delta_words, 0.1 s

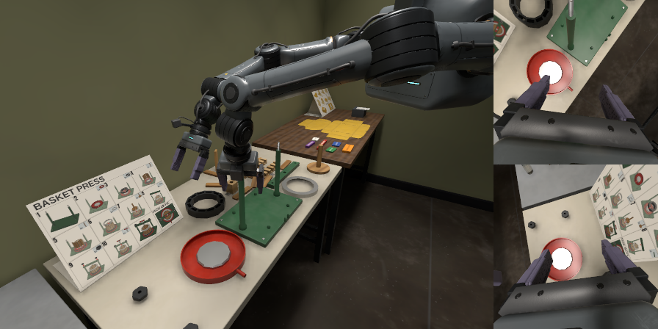R -209 364 710, -37 82 -44, -77 0 64, 94. L -20 367 612, 5 94 34, 99 0 -16, 94. Base. Camera 664, -1 44 90, 100 2 0

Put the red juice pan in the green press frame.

R down 10 tipaway 0 L down 10
